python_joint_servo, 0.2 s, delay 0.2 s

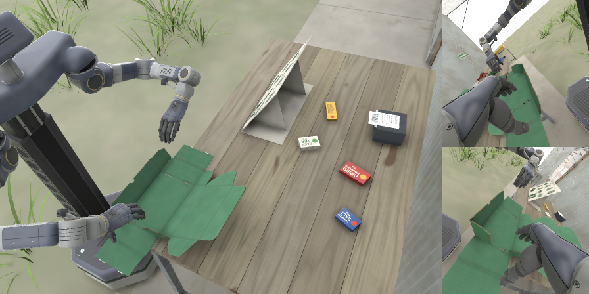R joints 56 92 -97 90 129 -60 -64, 467 -159 951, 1 9 -100, 9 99 9, 96, tips 16 -10 124, 21 106 124, 4 100 126, -14 102 123, -28 95 107. L joints 77 64 -76 93 118 -92 -74, 387 241 953, -1 -31 -95, 2 95 -31, 78, tips 15 0 124, 21 -93 125, 4 -94 125, -13 -95 121, -28 -96 107. Torso joints 551. Base. Camera 1052 -436 1922, -35 54 -76, 89 45 -9
right.servo_j([0.986, 1.604, -1.684, 1.568, 2.252, -1.050, -1.116])
right.gripper.move(0.096)
right.move_thumb(0.016, -0.010, 0.124)
right.move_index(0.021, 0.106, 0.124)
right.move_middle(0.004, 0.100, 0.126)
right.move_ring(-0.014, 0.102, 0.123)
right.move_little(-0.028, 0.095, 0.107)
left.servo_j([1.347, 1.109, -1.318, 1.621, 2.052, -1.602, -1.291])
left.gripper.move(0.078)
left.move_thumb(0.015, 0.000, 0.124)
left.move_index(0.021, -0.093, 0.125)
left.move_middle(0.004, -0.094, 0.125)
left.move_ring(-0.013, -0.095, 0.121)
left.move_little(-0.028, -0.096, 0.107)
torso.move(0.551)
base.move(0.000, 0.000, 0.000)

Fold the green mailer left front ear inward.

right.move_thumb(0.015, -0.012, 0.123)
right.move_middle(0.004, 0.107, 0.125)
right.move_ring(-0.013, 0.106, 0.122)
right.move_little(-0.028, 0.104, 0.102)
left.gripper.move(0.073)
left.move_thumb(0.049, -0.023, 0.123)
left.move_index(0.022, -0.109, 0.121)
left.move_middle(0.004, -0.106, 0.125)
left.move_ring(-0.013, -0.099, 0.121)
